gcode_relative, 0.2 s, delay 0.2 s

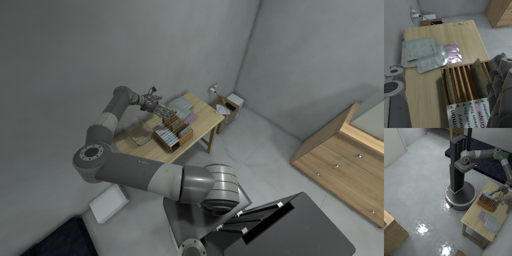R 677 -30 240, 7 -74 -67, -100 -6 -4, 152, tips 0 -93 176, 30 90 178, 0 90 178, -30 91 178. Base. Head -28 55. Camera 4 123 931, 51 -27 -82, -47 -88 0

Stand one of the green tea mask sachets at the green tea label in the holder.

G91 G1 X17.7 Y-17.8 Z-0.3 A4.7 B0.4 C6.8 S127.8
M100 (thumb) 0.0 4.6 0.6
M100 (index) 0.0 -6.4 0.3
M100 (middle) 0.0 -6.3 0.3
M100 (ring) 0.0 -6.6 0.3
